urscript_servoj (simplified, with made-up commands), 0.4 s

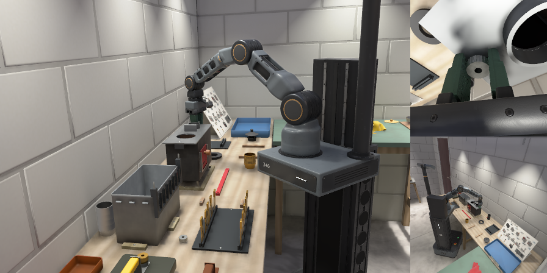R joints 77 45 74 0 61 -7, 183 -543 225, 0 0 -100, 94 33 0, 24. Torso joints 585. Base. Camera 1008 897 594, -50 -83 -26, -85 53 -4
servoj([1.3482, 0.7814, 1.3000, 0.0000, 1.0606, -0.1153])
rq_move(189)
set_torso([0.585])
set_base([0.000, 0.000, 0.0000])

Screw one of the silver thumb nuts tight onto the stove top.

servoj([1.3484, 0.7817, 1.2998, 0.0002, 1.0605, -0.1015])
rq_move(156)
set_base([0.000, 0.000, -0.0001])
